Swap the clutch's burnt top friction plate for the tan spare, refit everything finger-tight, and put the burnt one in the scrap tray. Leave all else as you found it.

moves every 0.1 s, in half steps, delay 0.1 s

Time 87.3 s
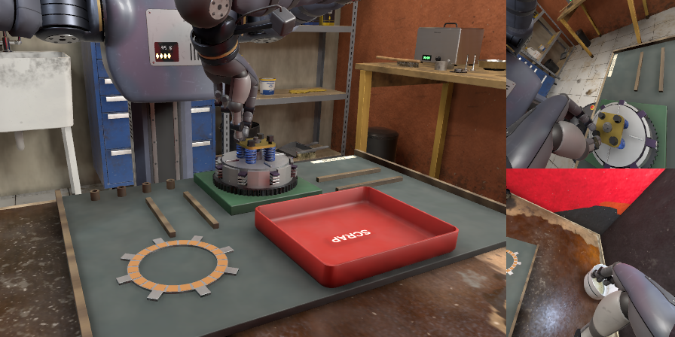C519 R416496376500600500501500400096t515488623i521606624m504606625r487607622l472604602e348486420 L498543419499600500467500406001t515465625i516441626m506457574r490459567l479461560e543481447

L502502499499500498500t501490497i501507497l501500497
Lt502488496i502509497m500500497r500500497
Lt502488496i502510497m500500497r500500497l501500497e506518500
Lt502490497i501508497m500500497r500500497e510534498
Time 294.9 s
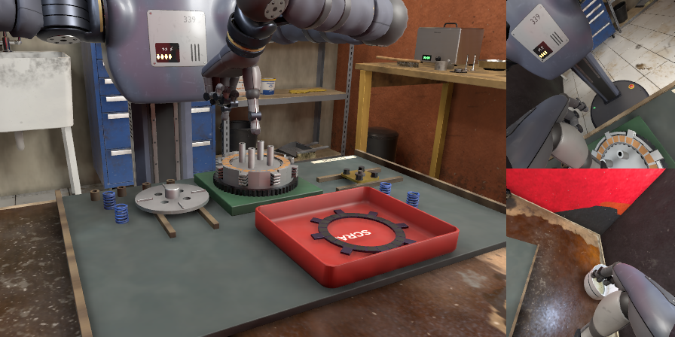C519 R417496376500600500501500400096t515488623i521606624m504606625r487607622l472604602e348487420 L496539428502600502547501412066t515510624i515401625m507456574r490460566l478461560e561499456

L451526444t500487500i500513500e440506461
L446544437501502502500t500488500i500512500e429512459
L445548435t500487500i500512500
L444550436t500487500i500512500
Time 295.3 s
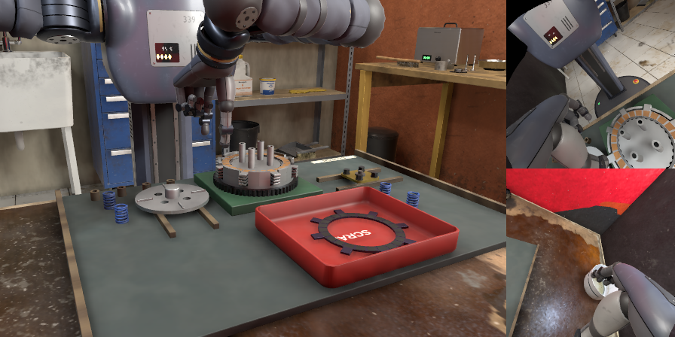C519 R417496376500600500501500400096t515488623i521606624m504606625r487607622l472604602e348487420 L485545415500600503547503412040t515493624i515420625m507456574r490460566l478461560e548500448

L444548438499500503500t500488500i500505500
L451544444497502503500t500490500i500505500
L460536455t499500500i500504500l501500499
L477520474t500497499i500509498m500500497r500500497l501500497
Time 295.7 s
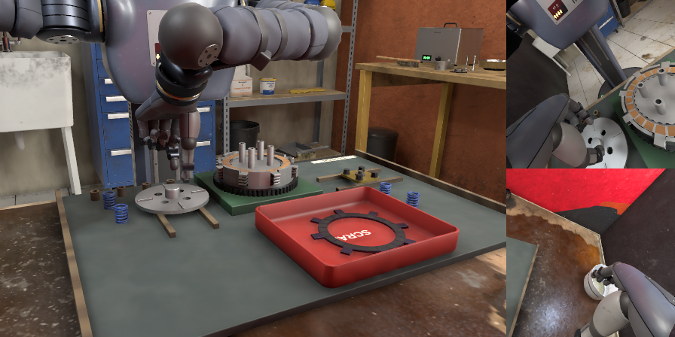C519 R416496376500600500501500400096t515488623i521606624m504606625r487607622l472604602e348487420 L474555403499600503546503411022t515479624i515428626m507456574r490460566l478461560e528505441

Lt500501500i500501500m500500501r500500501l501500500
Lt500495499i500503499m499500500r500499500l500499500
Lt500498501i500496501m500500502r500500502l500500502
L500502500t500498500i500501500
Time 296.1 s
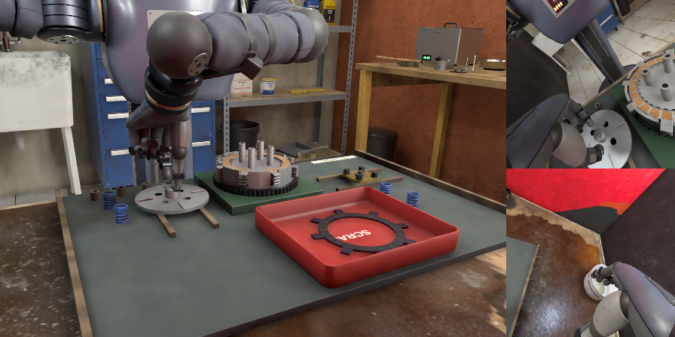C519 R417496376500600500501500400096t515488623i521606624m504606625r487607622l472604602e348487420 L472556400499600502546503411018t515478624i515433625m506457573r490459565l479461559e522506440

L501518502i500497501m500500501
L503532503500502500500e497512499
L504524500e498506501
Le497502499
